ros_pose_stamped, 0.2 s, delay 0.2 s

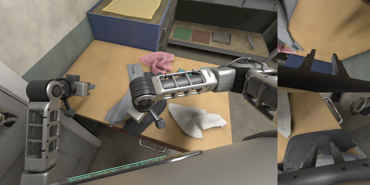R 297 -78 862, 7 -10 -99, -59 80 -12, 37. L 460 146 906, 60 -23 -77, 35 94 0, 46. Base. Head -12 57. Camera 108 -14 1340, 53 -11 -84, -20 -98 0
right_pose: {position: {x: 0.2966, y: -0.0779, z: 0.8621}, orientation: {x: -0.313, y: 0.948, z: -0.057, w: 0.021}}
right_gripper: {position: 0.0366}
left_pose: {position: {x: 0.4599, y: 0.1456, z: 0.9064}, orientation: {x: 0.168, y: 0.925, z: -0.061, w: 0.336}}
left_gripper: {position: 0.0463}
base: {forward: 0.0000, left: 0.0000, turn_left: 0.000}
head: {pan: -0.201, tilt: 1.001}

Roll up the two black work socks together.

right_pose: {position: {x: 0.2887, y: -0.0656, z: 0.8580}, orientation: {x: -0.308, y: 0.931, z: -0.186, w: 0.062}}
right_gripper: {position: 0.0396}
left_pose: {position: {x: 0.4600, y: 0.1457, z: 0.9065}, orientation: {x: 0.168, y: 0.925, z: -0.061, w: 0.336}}
base: {forward: 0.0002, left: 0.0002, turn_left: 0.000}
head: {pan: -0.199, tilt: 1.001}
